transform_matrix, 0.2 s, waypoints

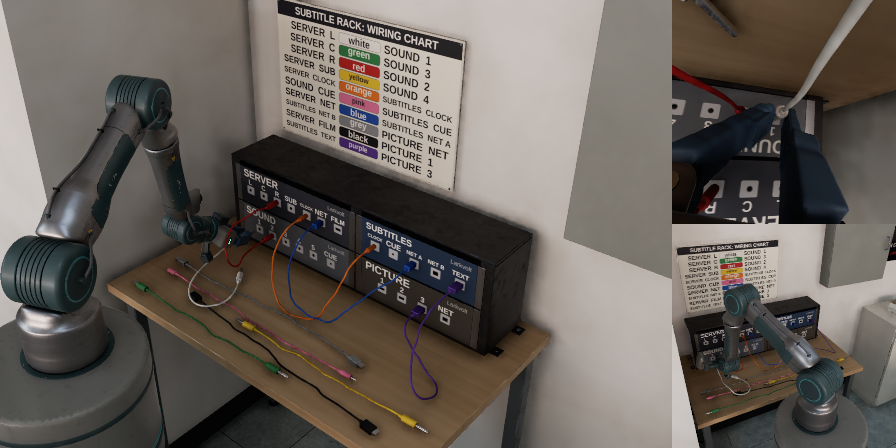R 708 65 67, 84 -7 -54, 18 97 16, 13. Base. Camera -738 -980 1170, 76 40 -52, 46 -89 -1
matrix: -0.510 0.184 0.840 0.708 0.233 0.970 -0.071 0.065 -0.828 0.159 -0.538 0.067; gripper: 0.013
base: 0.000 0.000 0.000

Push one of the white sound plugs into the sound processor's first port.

matrix: -0.509 0.185 0.840 0.708 0.233 0.970 -0.072 0.065 -0.828 0.159 -0.537 0.067; gripper: 0.003
